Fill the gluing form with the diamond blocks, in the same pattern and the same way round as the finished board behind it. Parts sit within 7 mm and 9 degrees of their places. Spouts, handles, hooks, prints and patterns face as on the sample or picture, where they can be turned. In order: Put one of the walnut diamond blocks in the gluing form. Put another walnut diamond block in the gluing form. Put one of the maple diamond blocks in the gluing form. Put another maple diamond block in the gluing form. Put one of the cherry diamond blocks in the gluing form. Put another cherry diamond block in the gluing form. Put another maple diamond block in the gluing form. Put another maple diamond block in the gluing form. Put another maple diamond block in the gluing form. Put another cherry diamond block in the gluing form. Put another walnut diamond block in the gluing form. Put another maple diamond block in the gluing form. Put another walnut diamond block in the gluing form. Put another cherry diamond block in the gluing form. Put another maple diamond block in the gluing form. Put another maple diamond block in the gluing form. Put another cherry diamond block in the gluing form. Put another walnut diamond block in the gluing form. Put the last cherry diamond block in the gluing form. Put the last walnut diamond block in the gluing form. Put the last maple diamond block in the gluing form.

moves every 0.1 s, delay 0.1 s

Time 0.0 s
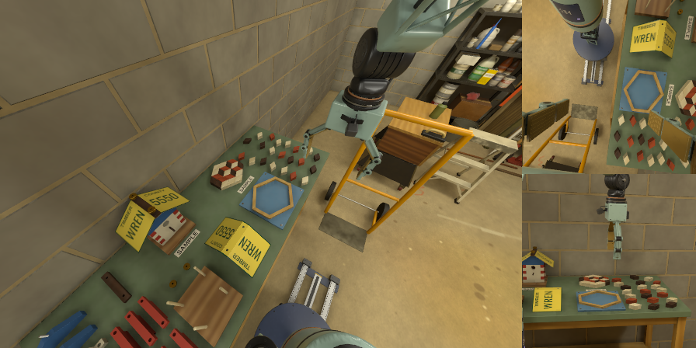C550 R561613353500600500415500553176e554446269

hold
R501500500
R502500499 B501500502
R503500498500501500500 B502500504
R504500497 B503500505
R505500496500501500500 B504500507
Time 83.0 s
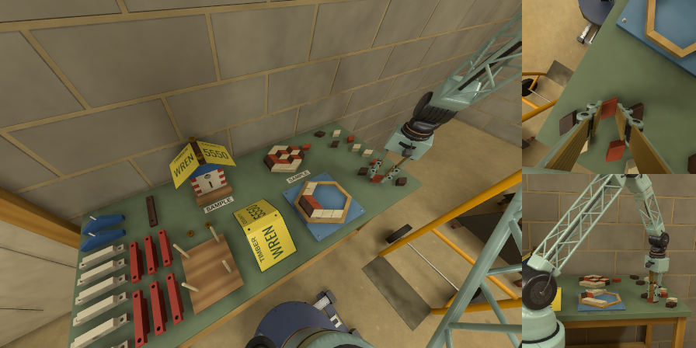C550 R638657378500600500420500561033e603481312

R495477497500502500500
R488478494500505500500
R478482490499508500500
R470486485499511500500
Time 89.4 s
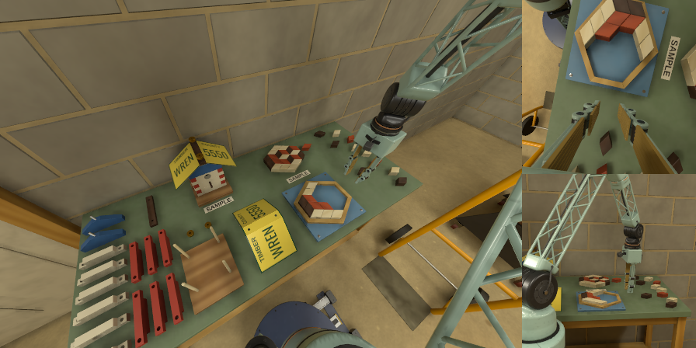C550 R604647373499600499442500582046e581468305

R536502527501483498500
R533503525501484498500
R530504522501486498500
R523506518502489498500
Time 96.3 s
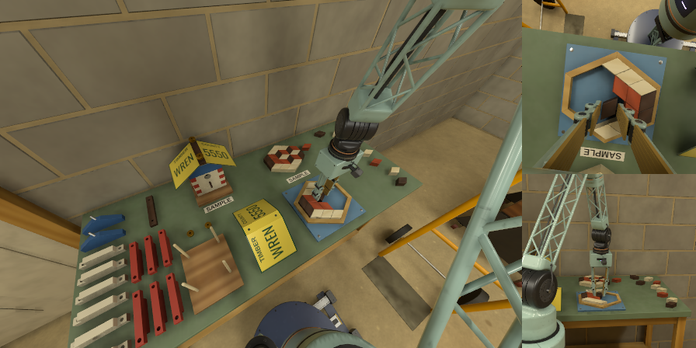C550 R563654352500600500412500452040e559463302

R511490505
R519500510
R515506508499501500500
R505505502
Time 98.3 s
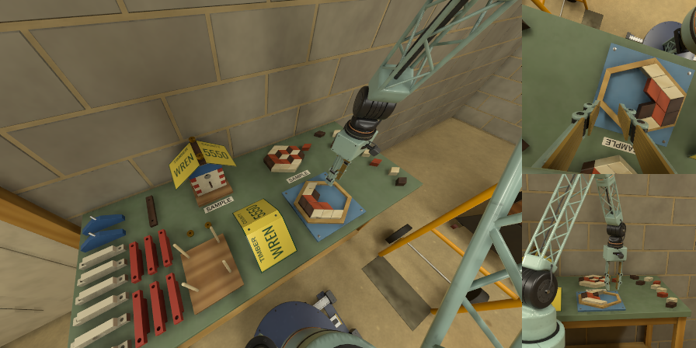C550 R579647367499600500421499439046e567465303

R543500536502487499500
R543500536502487498500
R543500536501487498500
R543501536501487498500
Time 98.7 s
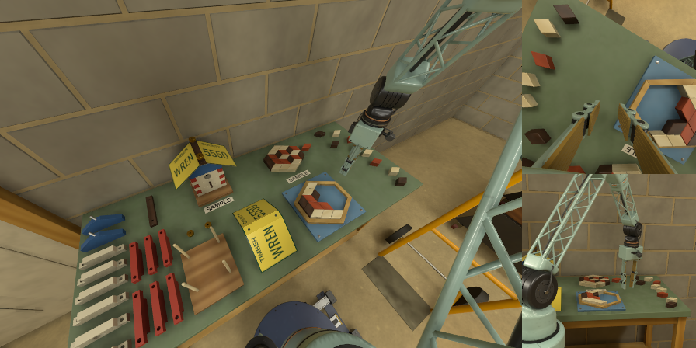C550 R600647385498600499437498422046e578472311

R543501536502486498500
R542501537502486498500
R543501537502487498500
R543501537502487498500
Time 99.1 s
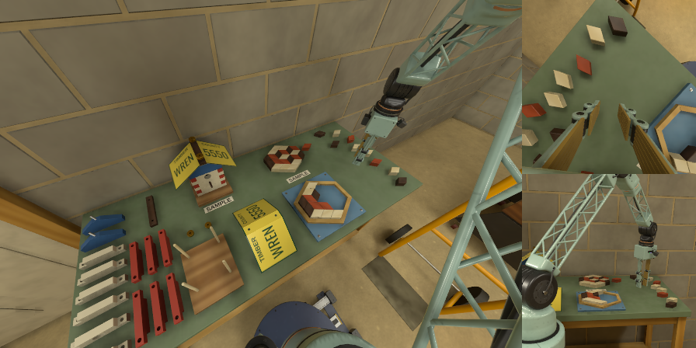C550 R618647401498600498455498411046e588482319

R542501535502487499500
R538504533502488499500
R535506530502489498500
R527506524502492498500
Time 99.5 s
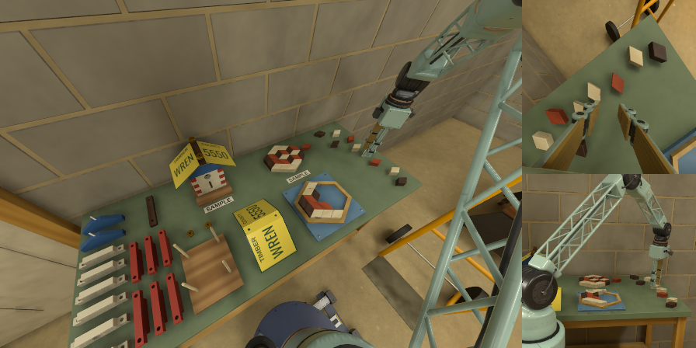C550 R634648414498600498471498404046e599494327

R520506518503494498500
R512505511502496498500
R506503506
hold
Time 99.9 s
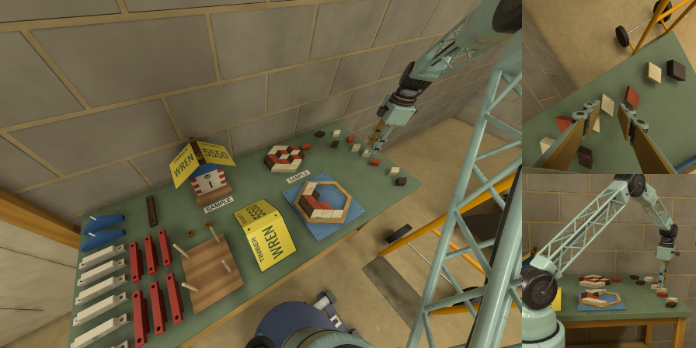C550 R644650422499600499481499402046e604502332

hold
R500500500
hold
hold
hold
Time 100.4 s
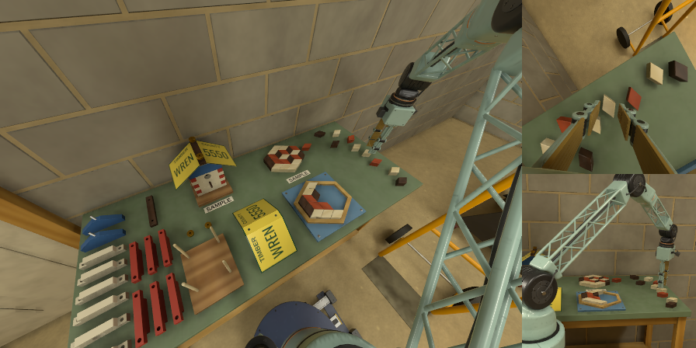C550 R644651422500600500481500402046e604502332

R500511500500499500500
R499521501500499500479
R500519501
R500507500
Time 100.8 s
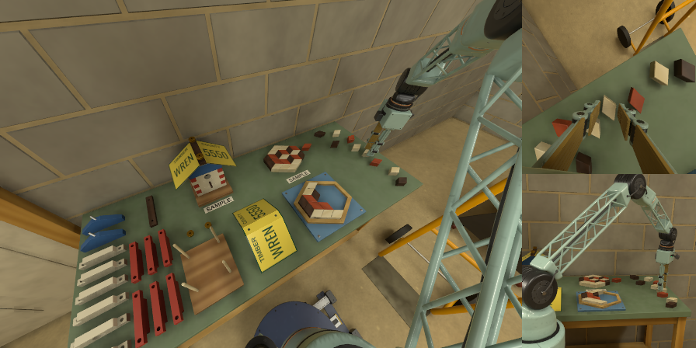C550 R644657422500600499482499402040e604504333

hold
hold
hold
hold
hold
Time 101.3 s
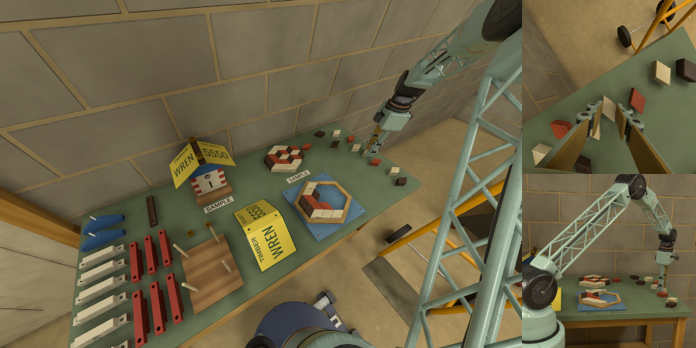C550 R644657422500600500482500402033e604505334

R500499500
R500492500
R499483499
R495477495500499500500
R489477489
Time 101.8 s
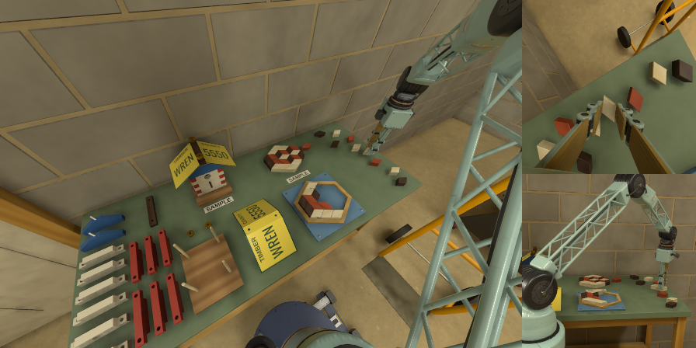C550 R644652422500600500482500402033e604503333

R480481481500499500500
R472486474499498501500
R465491467499498501500
R460495463499498501500
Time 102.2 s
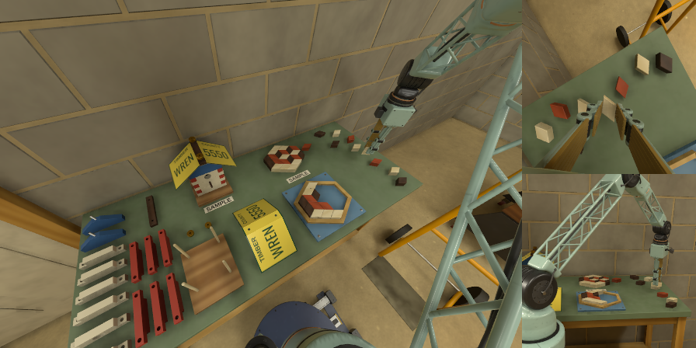C550 R634645413500600501484501401033e598492325

R458497461498498501500
R459499462498497501500
R459501462
R459500461498498502500
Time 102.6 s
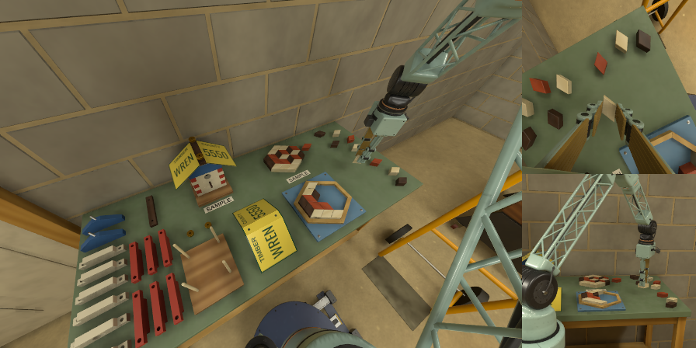C550 R616644396501600502488502401033e588478316

R459500462498497502500
R460499462498497501500
R459500462498498501500
R459500461498498502500
